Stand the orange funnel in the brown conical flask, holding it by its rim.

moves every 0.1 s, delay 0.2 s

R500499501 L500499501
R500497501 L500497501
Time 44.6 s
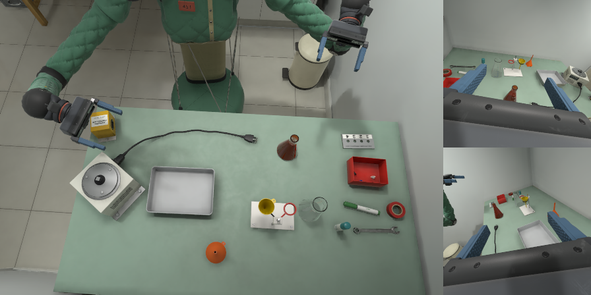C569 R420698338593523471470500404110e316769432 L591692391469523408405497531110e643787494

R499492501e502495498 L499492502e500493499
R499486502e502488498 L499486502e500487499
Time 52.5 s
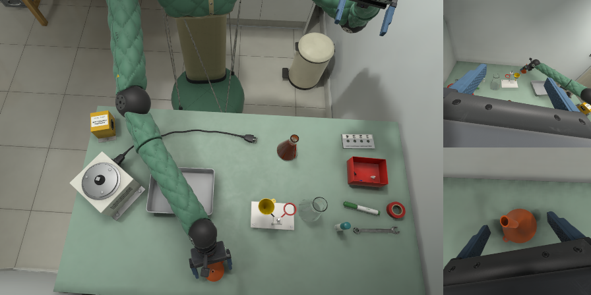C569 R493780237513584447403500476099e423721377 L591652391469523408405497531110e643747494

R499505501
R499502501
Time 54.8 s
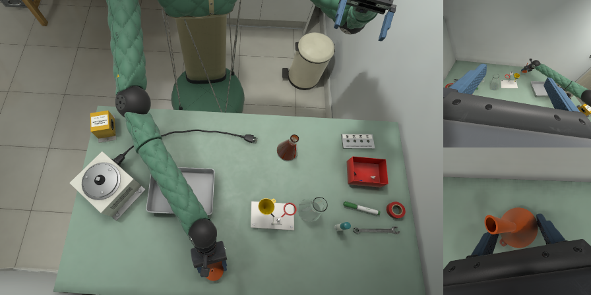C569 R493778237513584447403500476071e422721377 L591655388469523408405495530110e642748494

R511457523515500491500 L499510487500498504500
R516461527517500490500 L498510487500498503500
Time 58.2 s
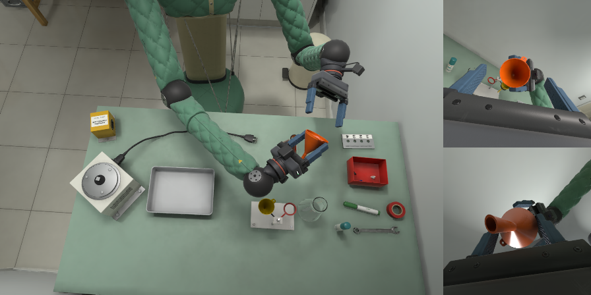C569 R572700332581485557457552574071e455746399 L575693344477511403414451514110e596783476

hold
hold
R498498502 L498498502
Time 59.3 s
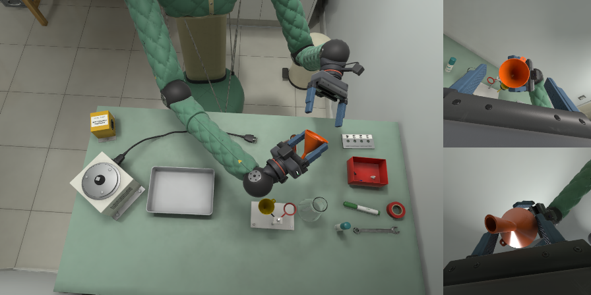C569 R571700332581485557457552574071e455746399 L575693343477511403414451515110e595783476

L492507483
L493506485
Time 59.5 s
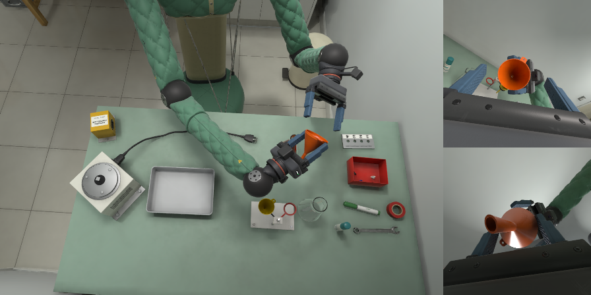C569 R571700332581485557457552574071e455746399 L573694340477511403415450515102e593783474

L494504488
L494502490
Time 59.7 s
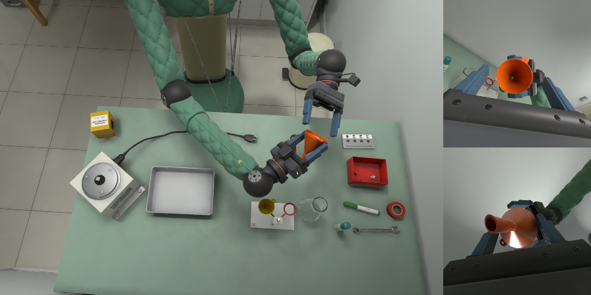C569 R571700332581485557457552574071e455746399 L572696335477512403414450514101e592783471

L495502492
L496501494
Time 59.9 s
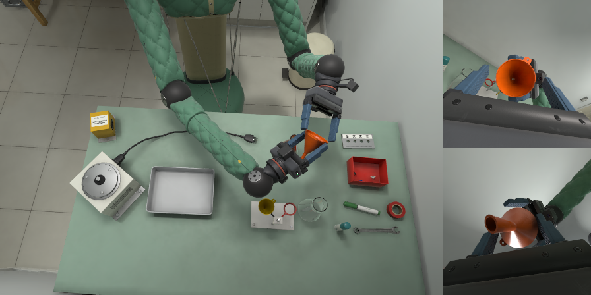C569 R571700332581485557457552574071e455746399 L571697332477512403414450514101e590783470

hold
hold
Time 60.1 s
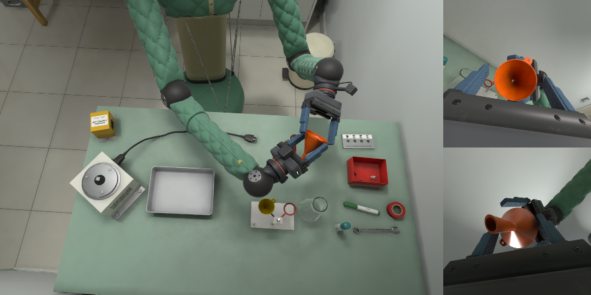C569 R571700332581485557457552574071e455746399 L570698330477512403414450514101e589783468

R499498502 L499499502500499501467
hold
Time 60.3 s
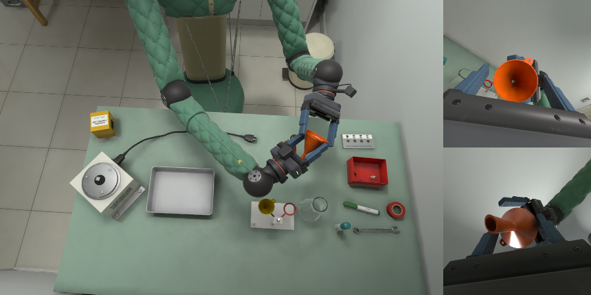C569 R571700332581485557457552574071e455746399 L569698329477512403414450514101e589783468

L498498501500500500500
hold
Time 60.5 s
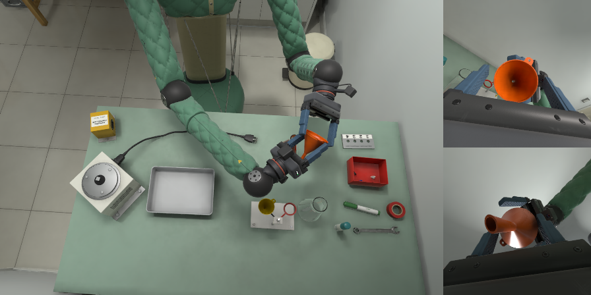C569 R571700332581485557457552574071e455746399 L569698329477512403415450514101e588783468

L499498501
hold
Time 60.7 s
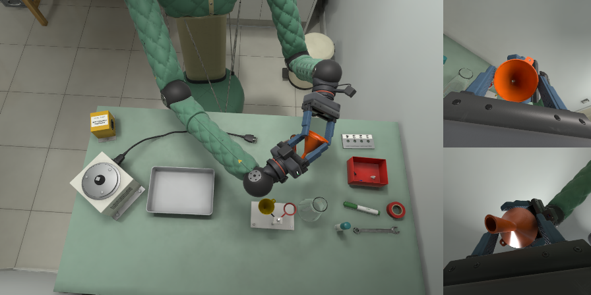C569 R571700332581485557457552574071e455746399 L569698329478512403415450513074e588784468

L499498501500500500493
L498497501500500500504
hold
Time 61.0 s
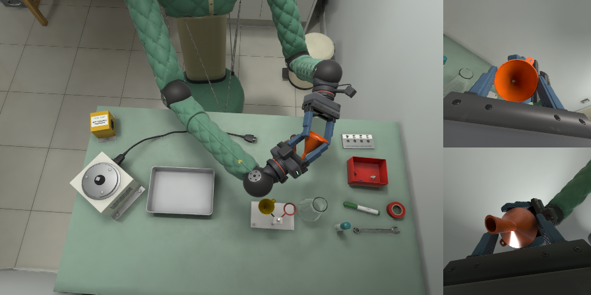C569 R571700332581485557457552574071e455746399 L570699329478512403415450513073e588783468

hold
hold
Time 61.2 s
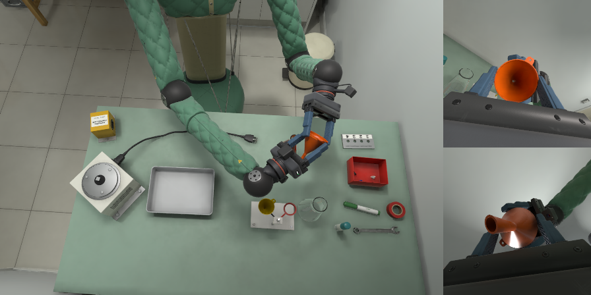C569 R571700332581485557457552574071e455746399 L569698329478513403415450513073e588783468

L499498501
hold
hold
R498498501500500500528
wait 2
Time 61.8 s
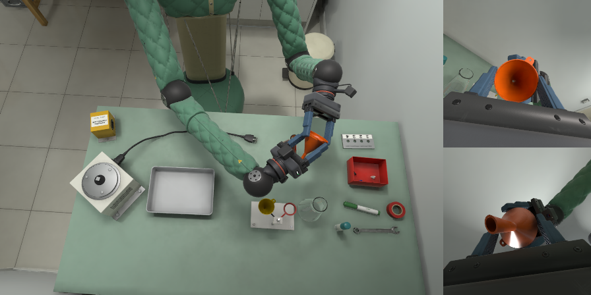C569 R571700332581485557457552574071e455746399 L570698329478513403415450513073e588783468

hold
R499498502
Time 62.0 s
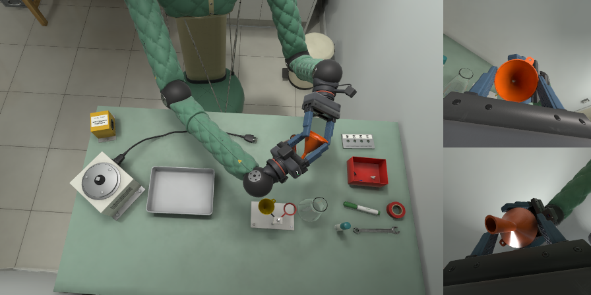C569 R571700332581485557457552574084e455746399 L570698329478513403415450513073e588783468

hold
R495499499 L499497503500500500492
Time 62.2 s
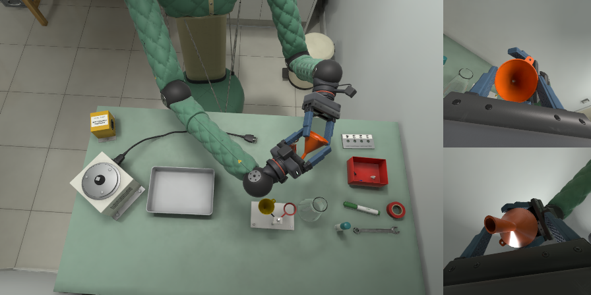C569 R571700332581485557457552574099e455746399 L570698329478512403415450513072e588783468

R487500493 L501495505
R477502486 L502494507501500498500
R469502481 L503494507504501496500
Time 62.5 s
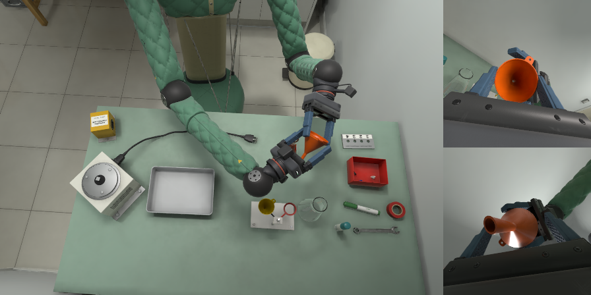C569 R571700332581485557457552574099e455746399 L570698330478512403415449513072e588783468

R462499478 L503495510508501494500
R458492477e484487486 L503498514511500492500
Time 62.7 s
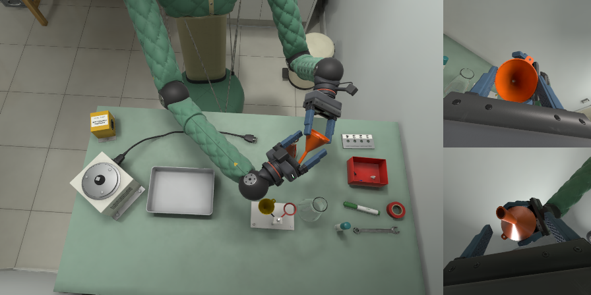C569 R567701329581485557457552574099e452745397 L570697331478513403414450513072e590783468

R457485479e485487486 L501503516513500491500
R462480485e486487487 L498508516515501490500
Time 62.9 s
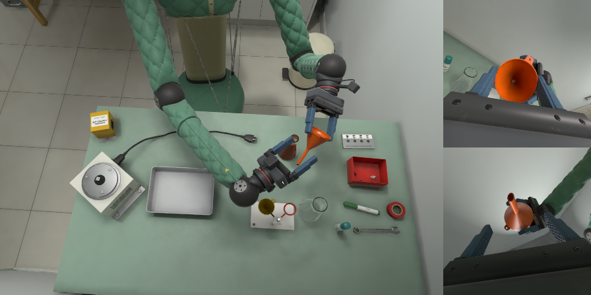C569 R559701324581485557457552574099e448744395 L571697332478519404412453511072e594780467

R467478489e487486488 L497511516516501489500
R475479493e492487490 L497511515516501489500
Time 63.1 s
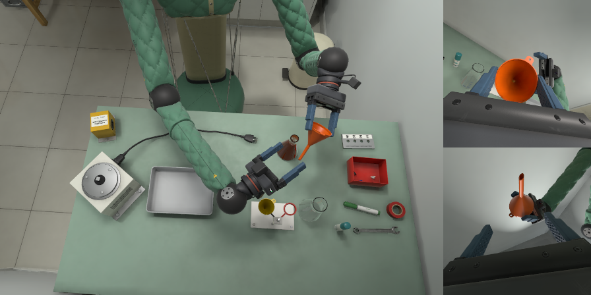C569 R550699319581485557458552574099e444743393 L572698336479529407409458507072e600777466

R484486497 L496513515516501489500
R493493500 L495513514516501489500
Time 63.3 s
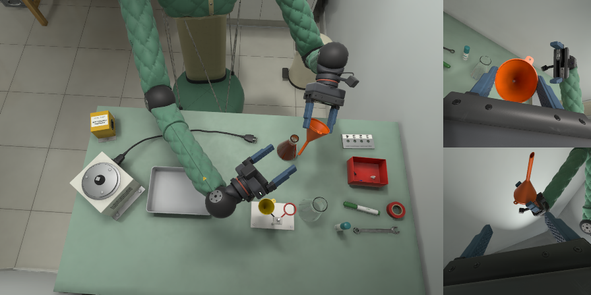C569 R543695316581485557458552574099e440742391 L571700339482541411406465503072e606773465

L496513513516501489500
L495512513516501489500e522475487
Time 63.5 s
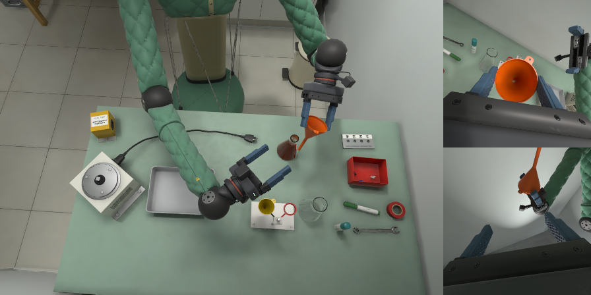C569 R539692315581485557457552574099e438741390 L571703342485553416404473500072e612768464

L494513514516502489500e529468490
L495512514515501490500e533463492
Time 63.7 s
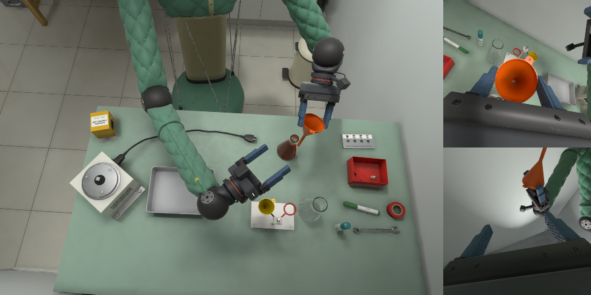C569 R539691315581485557457552574099e438740390 L570707344489563423402481498072e616764461

L496510513512501492500e528468494
L496508511509501494500e519476494
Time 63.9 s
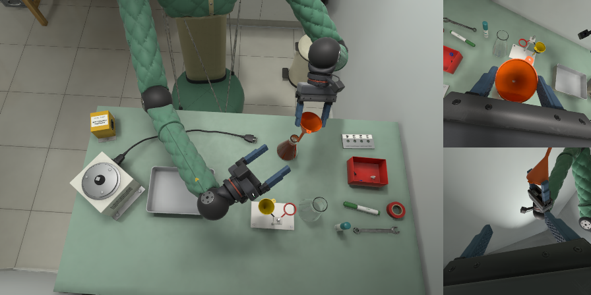C569 R539691315581485557457552574099e438740390 L569710347494573431401489497072e622757459

L496506508506501496500e510485495
L498502504503500498500
